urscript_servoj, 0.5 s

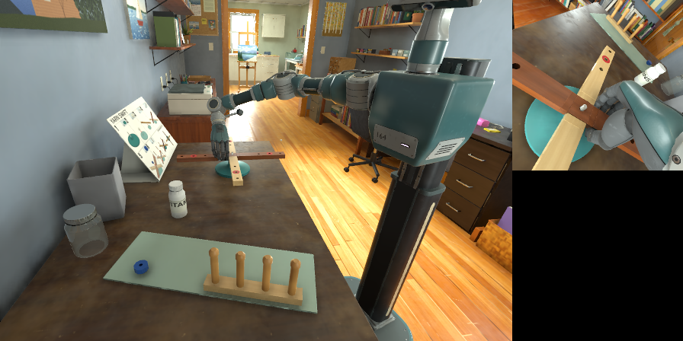R joints 75 77 -100 51 139 -85 -113, 407 -548 855, -4 3 -100, 23 97 2, 35, tips 15 22 124, 21 72 125, 4 72 125, -13 71 122, -28 69 110. Torso joints 686. Base. Camera 712 452 1318, -37 -81 -46, -91 40 3
servoj([1.3132, 1.3506, -1.7413, 0.8887, 2.4242, -1.4769, -1.9720])
rq_move(163)
set_thumb([0.015, 0.022, 0.124])
set_index([0.021, 0.072, 0.125])
set_middle([0.004, 0.072, 0.125])
set_ring([-0.013, 0.071, 0.122])
set_little([-0.028, 0.069, 0.110])
set_torso([0.686])
set_base([0.000, 0.000, 0.0000])

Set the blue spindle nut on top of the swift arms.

servoj([1.3136, 1.3494, -1.7416, 0.8869, 2.4239, -1.4785, -1.9717])
rq_move(138)
set_thumb([0.015, 0.016, 0.124])
set_index([0.021, 0.076, 0.125])
set_middle([0.004, 0.076, 0.125])
set_ring([-0.013, 0.077, 0.122])
set_little([-0.028, 0.079, 0.110])
set_base([0.000, 0.000, -0.0001])
